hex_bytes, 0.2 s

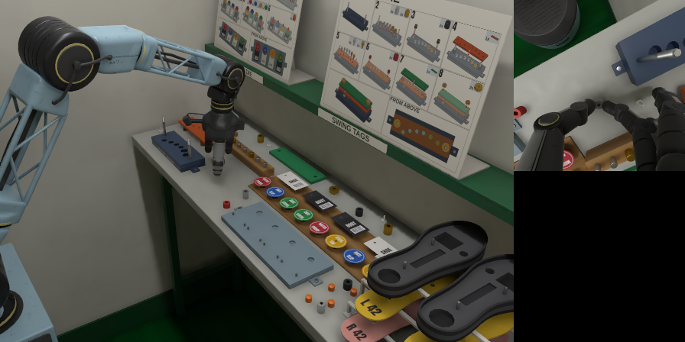R -118 745 1303, -11 99 3, -4 -3 100, 11, tips 0 -19 175, 30 98 175, 0 15 178, -30 98 175. Base. Camera 783, 0 51 86, 100 1 0

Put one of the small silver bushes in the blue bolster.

82F859780800800800FFF800800800800800800800800800800800800800800800
